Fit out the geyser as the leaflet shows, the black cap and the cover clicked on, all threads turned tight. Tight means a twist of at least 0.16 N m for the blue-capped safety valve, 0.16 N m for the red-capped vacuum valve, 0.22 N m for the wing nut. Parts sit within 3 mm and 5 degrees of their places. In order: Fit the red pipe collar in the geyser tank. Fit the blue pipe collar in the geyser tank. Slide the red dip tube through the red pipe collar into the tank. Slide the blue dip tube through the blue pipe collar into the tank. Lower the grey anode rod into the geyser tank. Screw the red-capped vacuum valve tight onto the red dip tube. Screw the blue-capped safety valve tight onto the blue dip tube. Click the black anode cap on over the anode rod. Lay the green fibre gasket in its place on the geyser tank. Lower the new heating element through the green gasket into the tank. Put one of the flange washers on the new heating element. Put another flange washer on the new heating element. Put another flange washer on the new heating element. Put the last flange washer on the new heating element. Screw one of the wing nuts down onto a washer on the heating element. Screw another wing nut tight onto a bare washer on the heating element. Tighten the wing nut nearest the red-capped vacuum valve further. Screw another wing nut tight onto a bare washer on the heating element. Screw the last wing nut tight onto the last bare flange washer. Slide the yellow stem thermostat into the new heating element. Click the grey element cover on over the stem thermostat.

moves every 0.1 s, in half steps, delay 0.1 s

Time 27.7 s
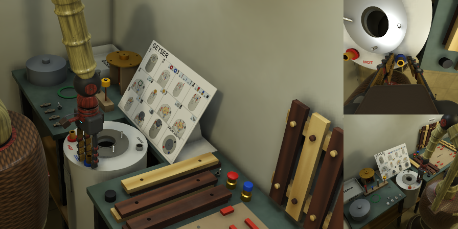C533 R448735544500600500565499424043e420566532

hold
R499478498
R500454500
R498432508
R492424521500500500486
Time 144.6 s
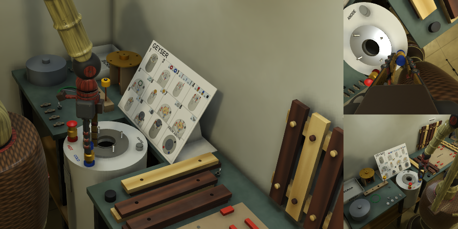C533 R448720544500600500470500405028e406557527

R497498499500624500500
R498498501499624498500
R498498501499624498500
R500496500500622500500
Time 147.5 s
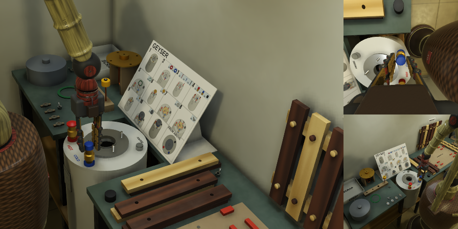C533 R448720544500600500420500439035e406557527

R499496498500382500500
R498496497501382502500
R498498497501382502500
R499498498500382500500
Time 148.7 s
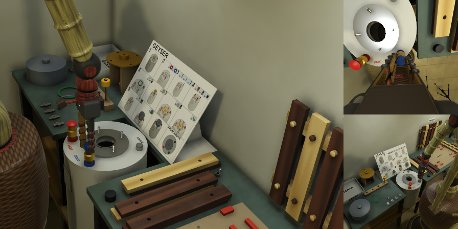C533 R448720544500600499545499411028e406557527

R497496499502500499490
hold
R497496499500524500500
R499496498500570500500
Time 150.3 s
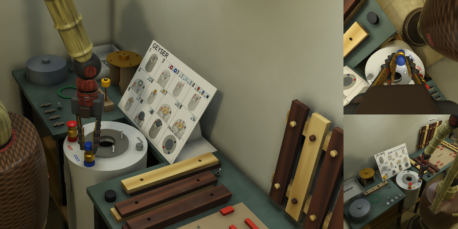C533 R448720544500600500400500507028e406557527

R499496498500504500510
R499496498500504500508
hold
hold
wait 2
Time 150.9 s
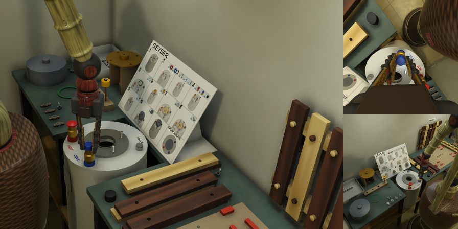C533 R448720544500600500400500508030e406557527

hold
R499498498
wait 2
R499478498
R498458497500498500500
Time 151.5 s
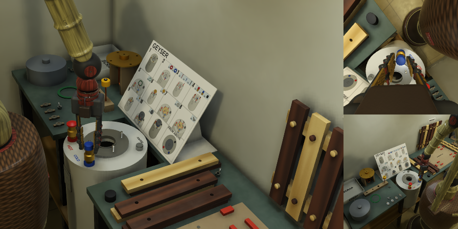C533 R448720544500600500400500509036e406557527

R502440492502484499500
R506438482500466500511
R519460467500442500500
R530494451498422501500
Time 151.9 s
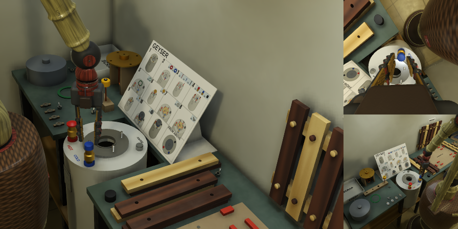C533 R448710542501600500400501497036e396552522

R538520436498410501500
R542532431500408500500
R540538428500410500500
R539538426500410500500
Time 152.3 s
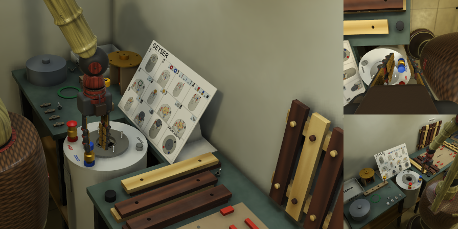C533 R457713529500600501425500434047e406555519

R540540428499408498500
R539544431499412498500
R533544444497424499500
R525540456496438498500
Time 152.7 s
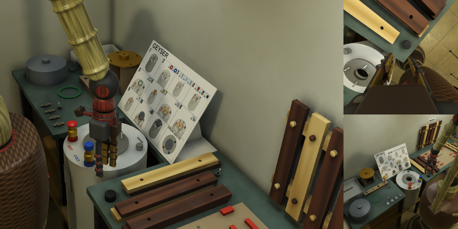C533 R464721516500600501472501404047e416559515

R514532473498456497500
R505524485499474498500
R501514494499486498500
R502508499499492498500
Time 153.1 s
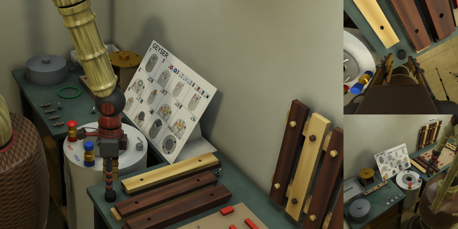C533 R468729509500600500506500400047e425564512

R498504501
hold
hold
hold
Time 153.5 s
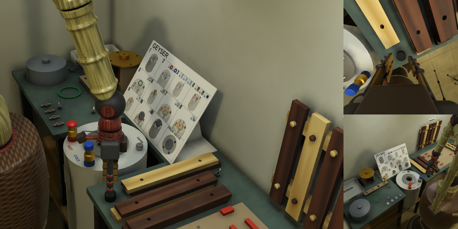C533 R469730509500600500509500400047e426566512

hold
hold
R498498501
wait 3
R499508498
R501520497
R501530497
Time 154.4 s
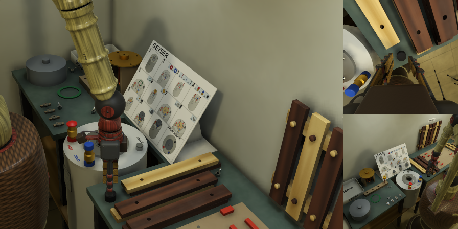C533 R469732509500600500509500400047e428567511

R499530498
R497526499
R497516499
R497506499
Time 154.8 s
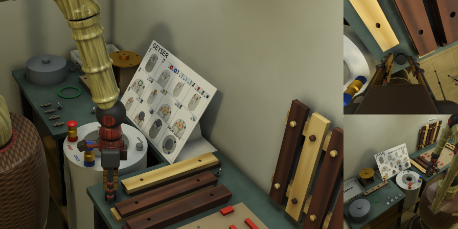C533 R469738509500600500509500400047e432571511

hold
hold
R498496501500498500479
hold
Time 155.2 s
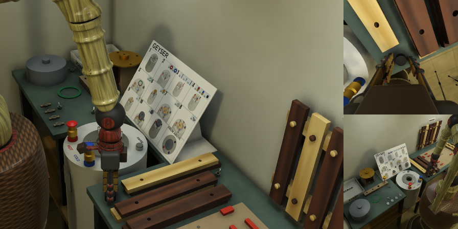C533 R469739509500600500509500400047e433572511

R497498499500500500500
R497498499
hold
hold
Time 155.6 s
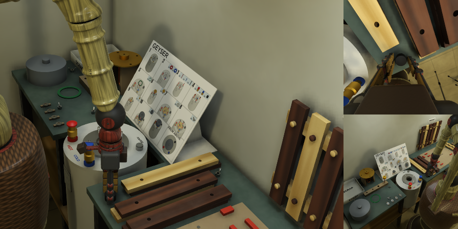C533 R469739509500600500510500400035e433572511

hold
hold
hold
hold
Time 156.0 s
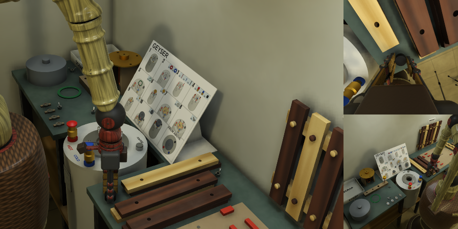C533 R469739509500600500510500400033e433572511

R497496499500500500490
hold
hold
hold
R500498500
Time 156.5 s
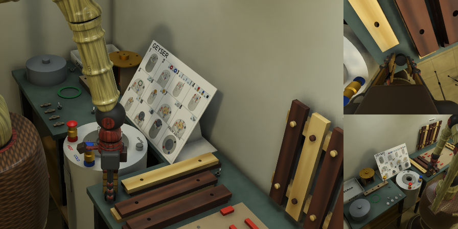C533 R469739509500600500510500400033e433571511

hold
hold
hold
R497476502
R496456509
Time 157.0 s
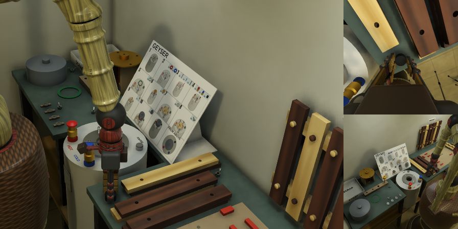C533 R469739509500600500510500400033e433572511

R491436531
R486432558
R489444585
R495464602
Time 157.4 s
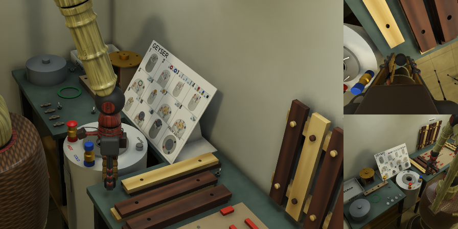C533 R467726517501600499510499400033e421562518

R513478608
R528484605
R540486602503500501500
R549486599
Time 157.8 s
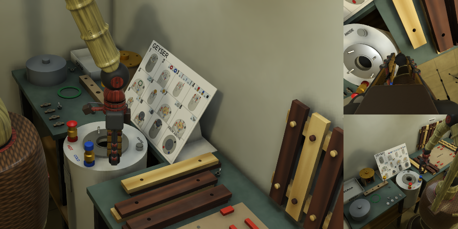C533 R470722537500600499510499400033e421562525

R556492597
R554500594
R548510581
R537518564
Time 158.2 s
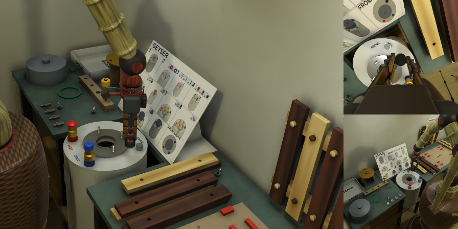C533 R482721560500600499510499400033e428567538

R523522540
R513520520
R506516506
R502510499
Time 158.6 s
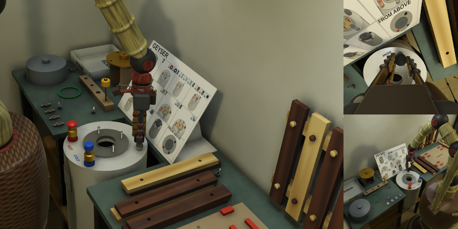C533 R487725568500600499510499400033e432570541

R499504498
R499502498
hold
hold
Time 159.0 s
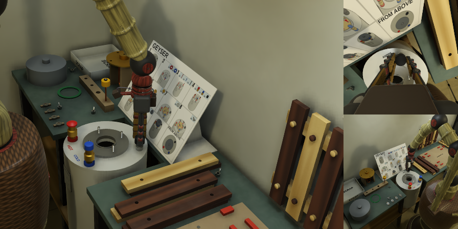C533 R487727568500600500510500400033e433572542

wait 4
R500498496
hold
hold
hold
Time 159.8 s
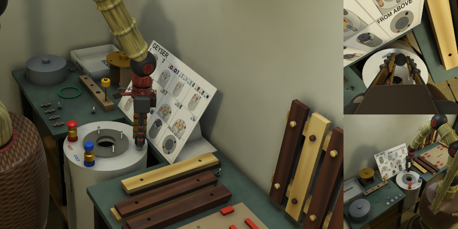C533 R487727567500600500510500400033e433572542

R498498497
R496502498
R497506499
R499508498
R499506498
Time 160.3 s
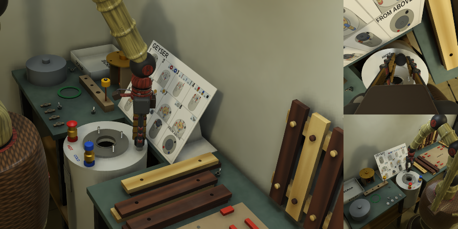C533 R487729568500600500510500400033e434572542

R499504498
R499504498
R498504497
R498506497
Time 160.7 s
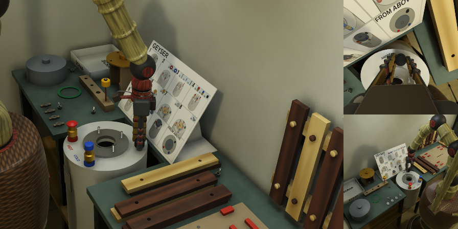C533 R487731568500600500510500400033e435573543

R498508497
R499508498
R499506498
hold
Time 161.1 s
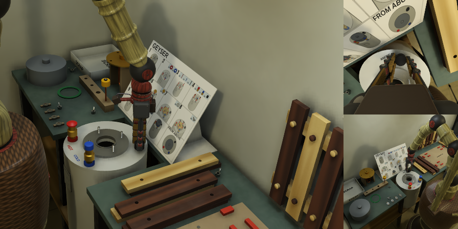C533 R487733568500600500510500400033e436574543

hold
hold
R499502498
R499508498
R499512498
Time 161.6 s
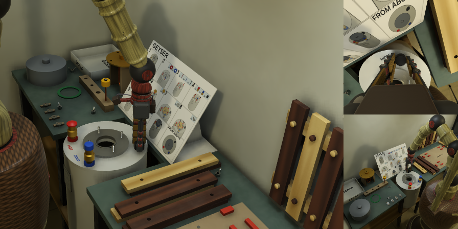C533 R487733568500600500510500400033e436575544

R498514497
R498518497
R498520497
R498522497
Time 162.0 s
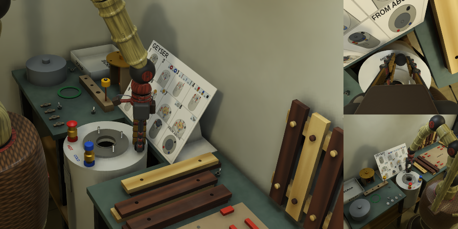C533 R487734568501600500510500400033e437576544

hold
hold
R498514497
R498506497
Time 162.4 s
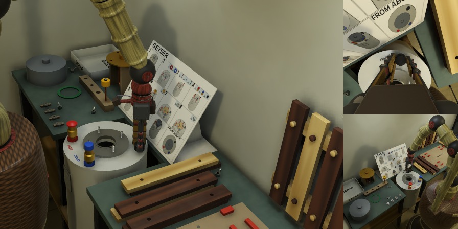C533 R487734568500600500510500400033e438576544

R498500497
R498494497
hold
hold
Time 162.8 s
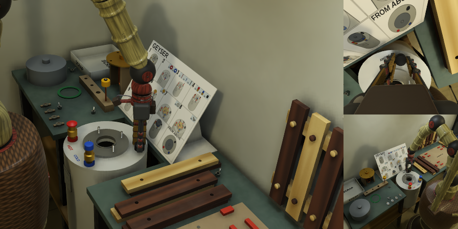C533 R487734568500600500510500400033e437576544

R498494497500500500510
R498496497500500500509
hold
hold
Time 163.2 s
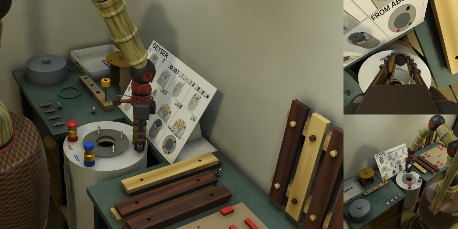C533 R487734567500600500510500400037e437575543

hold
hold
hold
hold
R499478498
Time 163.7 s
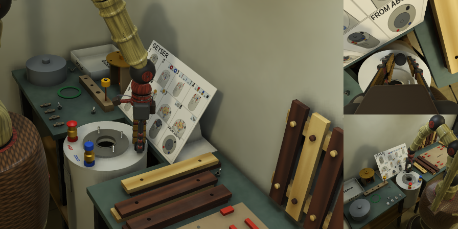C533 R487734567500600500510500400042e437575543

R496456500
R477440516
R455440533500500500540
R432454549500500500540
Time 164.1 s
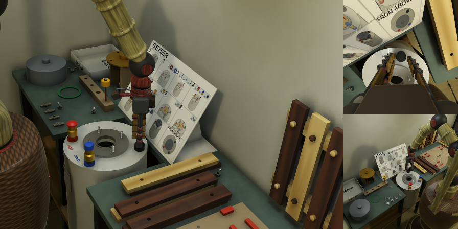C533 R485727569500600500510500400042e432571542

R419470559500500500540
R414484563500500500540
R414490563501500502540
R412494564501500502540
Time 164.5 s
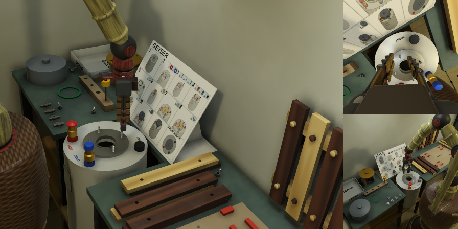C533 R467719583502600500510499400050e417564547

R412496564501500502540
R415496567501500502540
R416498569502500503538
R420498573
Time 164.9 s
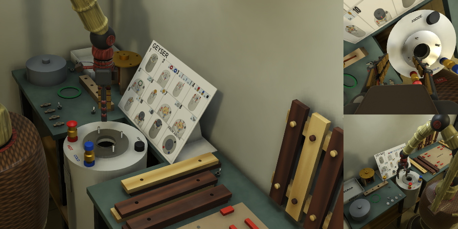C533 R449719597502600499510499400084e408563554

R425498577
R430498581
R432500584
R437500588
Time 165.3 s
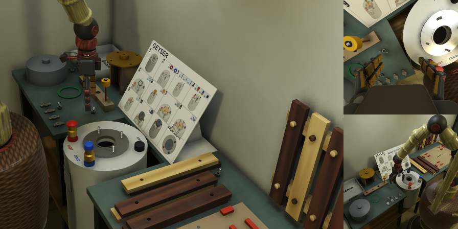C533 R436719612501600499510499400109e403564560

R445498593
R449498595
R452502598
R452506598
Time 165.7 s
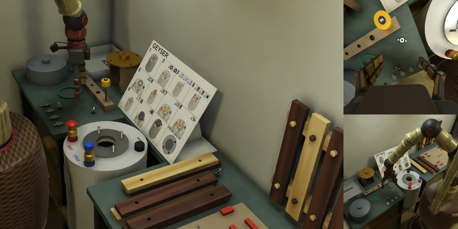C533 R422719634501600499510499400109e397570574

R454512597
R455522594
R458532587
R468540569
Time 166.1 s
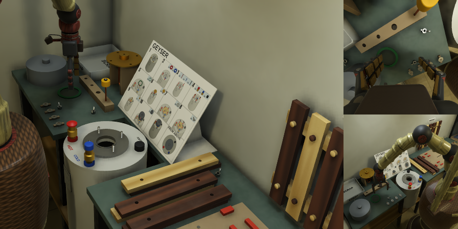C533 R412723654500600499510499400109e394578587

R476544545
R489538523
R495526510
R498516501502500499500
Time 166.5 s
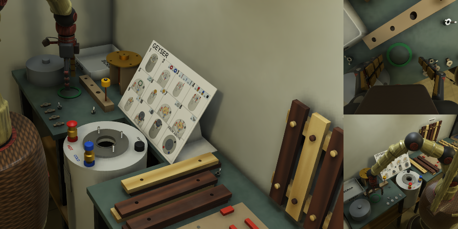C533 R408731663500600499510499400109e393585593

R499508498
R499504498
hold
hold
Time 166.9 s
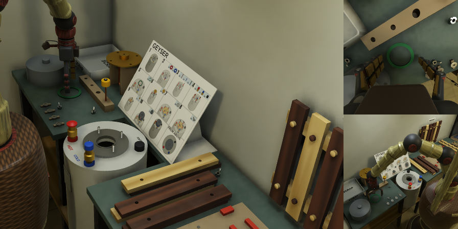C533 R408734664501600500510500400109e393587594

hold
R501514497
R499530498
R499536498
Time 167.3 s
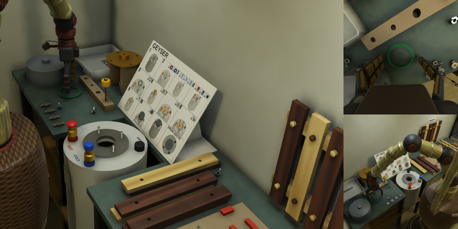C533 R408735664501600500510500400109e393587595

R500524500
R501510497
R500500496
hold
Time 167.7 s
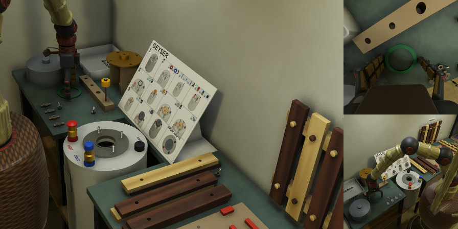C533 R408742664501600500510500400109e394591598

R499496498500500500484
hold
hold
hold
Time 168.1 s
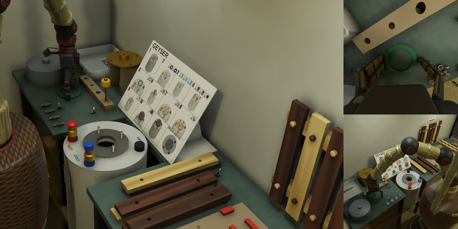C533 R408742664500600500510500400109e394592598

hold
hold
hold
hold
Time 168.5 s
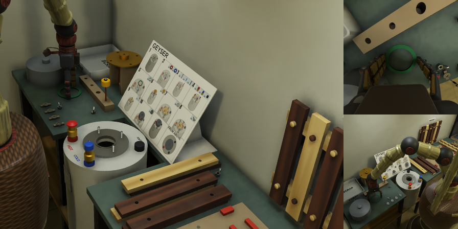C533 R408741664500600500510500400096e394591598

R498498497500500500496
hold
hold
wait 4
R503478493
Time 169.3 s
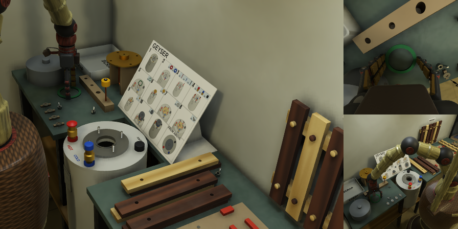C533 R408741664500600500510500400095e394591598

R507458484
R519442462502502499500
R532440433
R544444416500502500500
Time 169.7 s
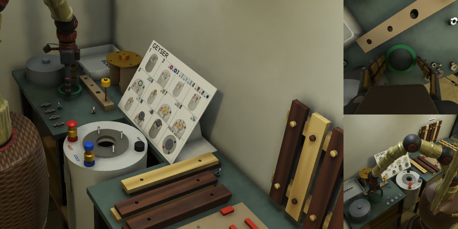C533 R411733659501600501509501400095e395582589

R549456408498504501500
R550468403
R550474403
R550476403497502499500
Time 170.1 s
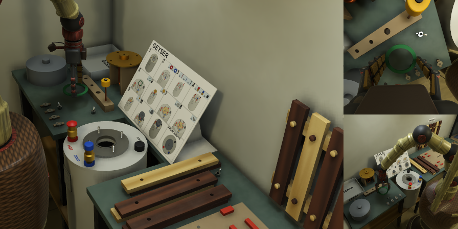C533 R421725640500600501507501400095e399572576

R551478400497504499500
R553480399
R553482399499502498500
R553482399499502498500
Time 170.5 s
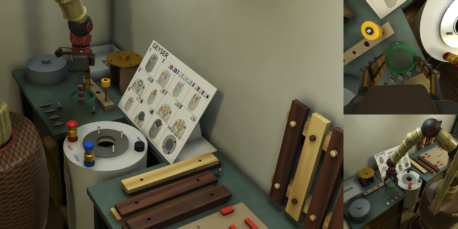C533 R432721619500600501505501400095e403566563

R551482400
R551484400497502499500
R553486399497504499500
R554490398
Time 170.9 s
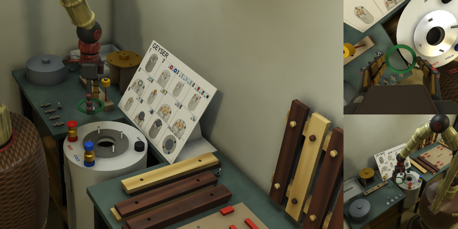C533 R443718598500600501504501400095e407562551

R553494399
R552504402497502499500
R549516408497504499500
R534538434
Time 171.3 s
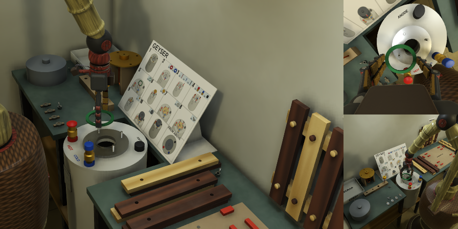C533 R453718580500600501502501400095e410560543

R517556466
R504552488498500497500
R501534497
R499516498
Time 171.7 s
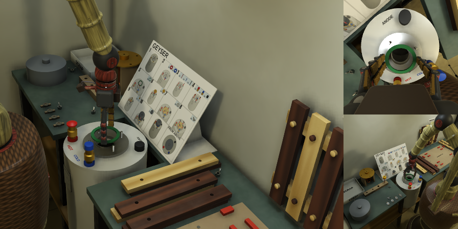C533 R458728571500600500501500400095e418566544

R498510497
hold
R501502497
hold
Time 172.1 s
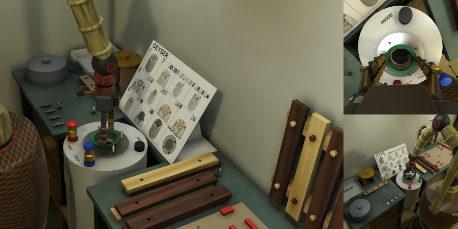C533 R457731572501600500501500400095e420568545

hold
hold
R497502499
R497506499
